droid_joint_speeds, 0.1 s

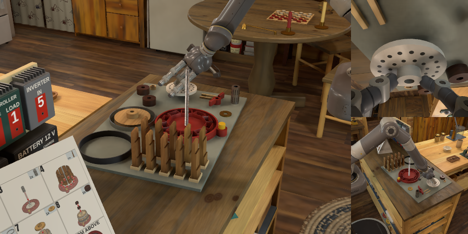R joints 21 47 7 102 -34 -4 -59, 741 -159 80, 56 -5 -83, 19 98 7, 32, tips 0 -29 175, 30 113 166, 0 26 177, -30 113 166. Torso joints 841. Base. Camera 78 1393 806, 36 -81 -46, -91 -41 1

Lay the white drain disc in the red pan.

[0.09, -0.57, 0.26, 0.29, -0.07, 0.37, -0.01, 0.88, 0.000, -0.009, 0.003, 0.000, -0.024, 0.013, 0.000, 0.000, 0.000, 0.000, -0.018, 0.007, -0.001, 0.000, 0.000, 0.00]
